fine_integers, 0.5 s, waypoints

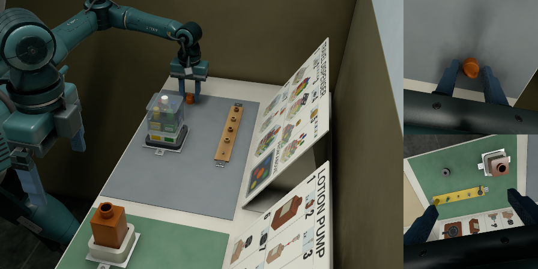R 371 -189 318, 0 0 -100, 0 100 0, 110. L 392 489 25, 0 0 -100, -100 0 0, 37. Base. Camera 681 -582 743, -18 76 -62, 97 23 1
37136,-18869,31784,-2,31411,6,11000,39192,48855,2460,-22225,22152,18,3668,0,0,0

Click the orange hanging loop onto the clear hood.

37129,-18879,31780,-2,31410,9,11000,39192,48855,1860,-22145,22251,-35,1368,-19,21,2
